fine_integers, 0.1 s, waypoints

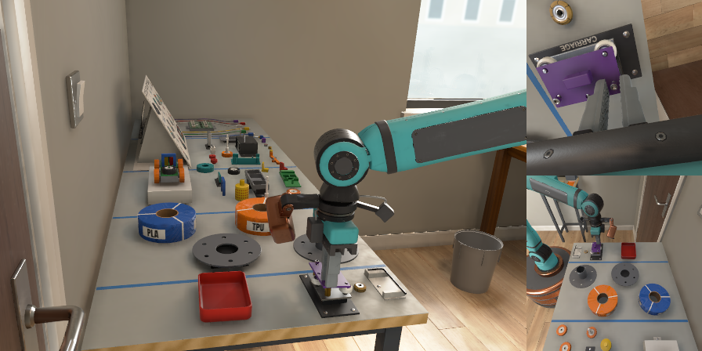R 611 -83 61, 0 0 -100, -7 100 0, 14. Base. Camera 818 615 494, -11 -94 -32, -99 10 4
61141,-8287,6071,1047,-31371,-30,1429,0,0,0

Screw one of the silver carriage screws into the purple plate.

61139,-8296,6082,10944,-29440,22,1296,-1,1,0
